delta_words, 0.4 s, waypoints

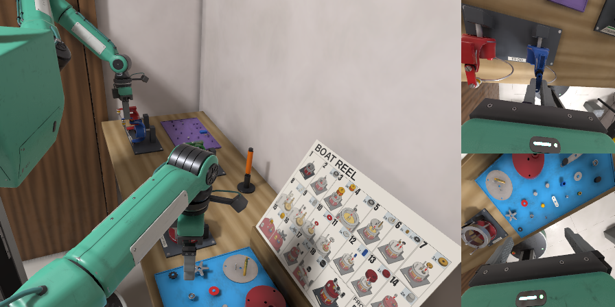R -43 537 506, 0 100 0, 6 0 -100, 110. L -378 597 1267, 9 98 -19, 40 -21 -89, 11. Base. Camera 1536, 4 50 86, 100 -8 0

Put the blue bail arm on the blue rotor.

R right 0 tipaway 0 L right 2 down 5 near 1 tipaway 0 close 11 B500500500
